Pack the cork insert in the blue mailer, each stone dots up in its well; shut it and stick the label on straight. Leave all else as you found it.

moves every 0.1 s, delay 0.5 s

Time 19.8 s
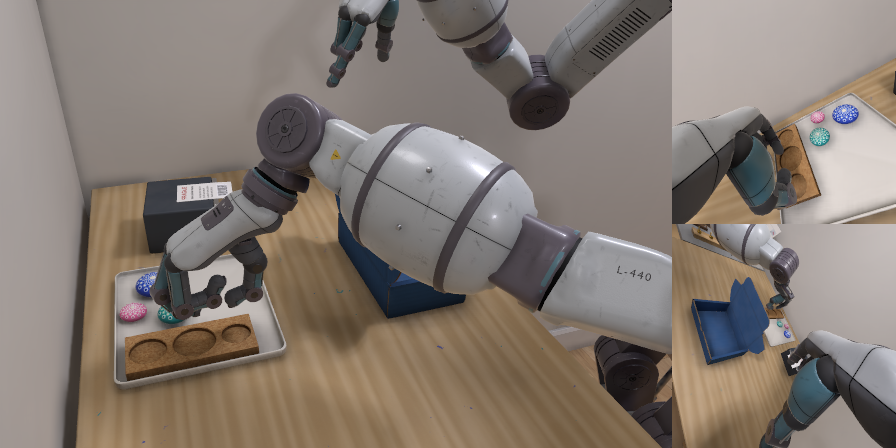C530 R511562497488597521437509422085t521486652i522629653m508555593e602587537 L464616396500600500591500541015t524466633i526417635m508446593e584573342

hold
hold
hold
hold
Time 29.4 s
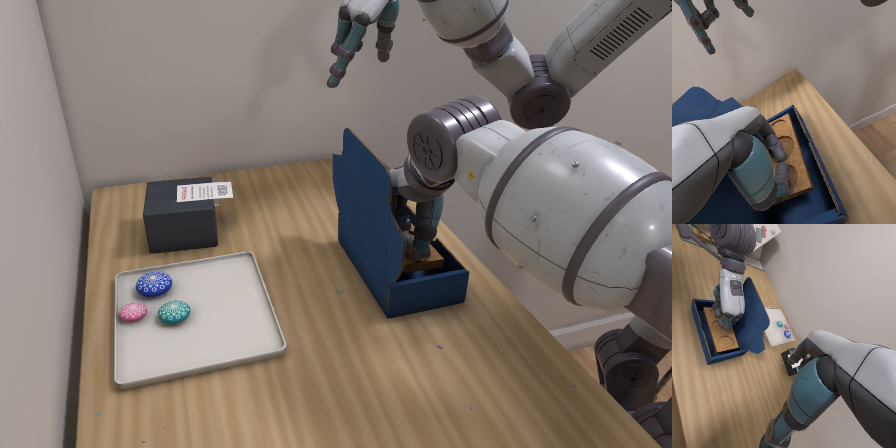C530 R511562497488597521437509422085t521486652i522629653m508555593e603586537 L527618435500600500540500408000t524456634i527433636m509444578e601569319

hold
Lt501495498i501506497m500500499
hold
hold
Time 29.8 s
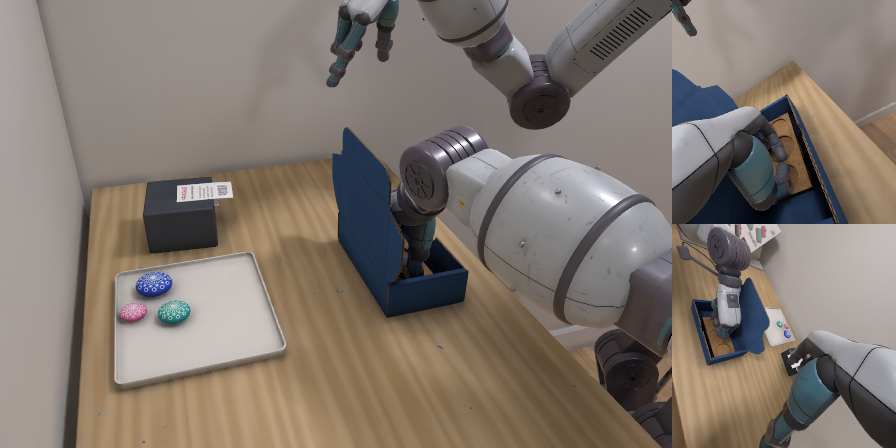C530 R511562497488597521437509422085t521486652i522629653m508555593e603586537 L526625437500600500540500408000t524456634i528433636m509444579e602571321

hold
Lt501497499i501503498
Lt500499500i500501500
Lt500501500i500499500
hold
Lt500502500i500498500
Lt500502500i500497500m500500502
Lt500504499i499493499m500501507
L500499500t500507499i498490499m500502510
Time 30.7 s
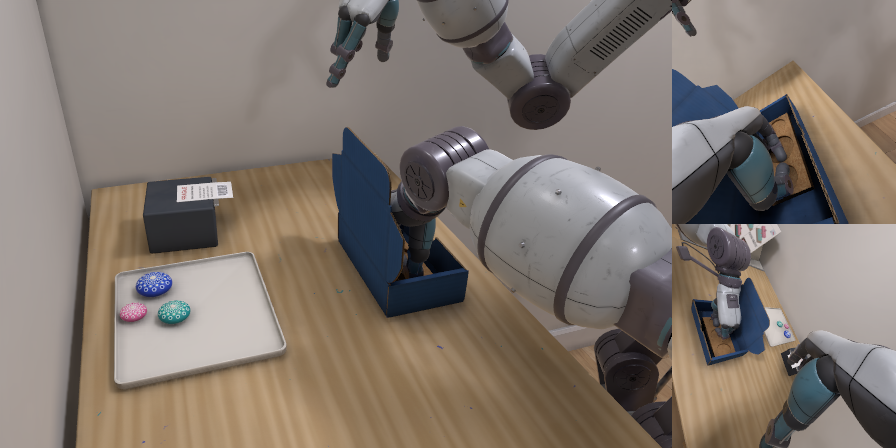C530 R511562497488597521437509422085t521486652i522629653m508555593e603586537 L526625437500600500540500408000t524456635i528433636m509444578e602571321

Lt500505499m500502509
Lt500502499m500500507
Lt500499500i500499500m500499505
hold
Lm500500502
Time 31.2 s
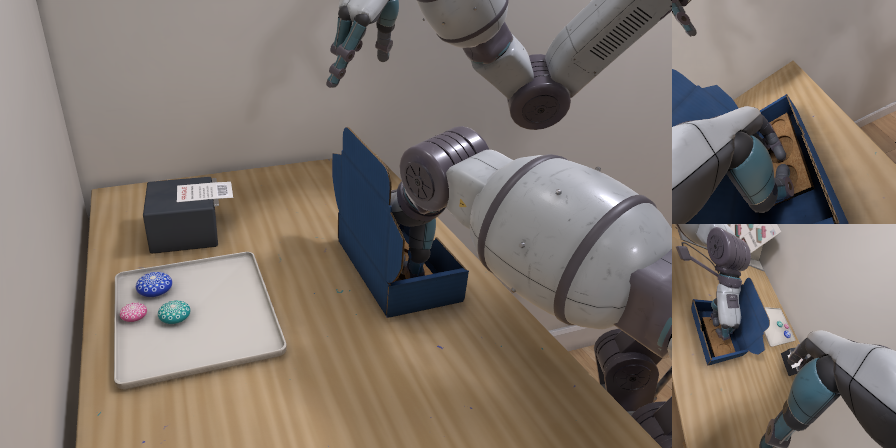C530 R511562497488597521437509422085t521486652i522629653m508555593e603586537 L526625437500600500540500408005t524461634i527426635m509446584e602571321

hold
L500494500
L500482500
L501468498
